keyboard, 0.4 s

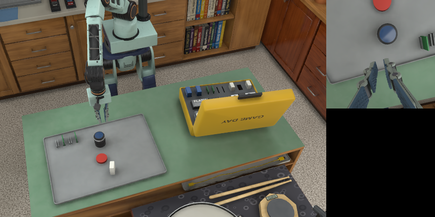R -255 1303 1119, 0 100 0, -95 0 -30, 18. Base. Camera 2294, 2 74 67, 100 -2 0

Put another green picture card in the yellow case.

> a88 f6 s32 q1
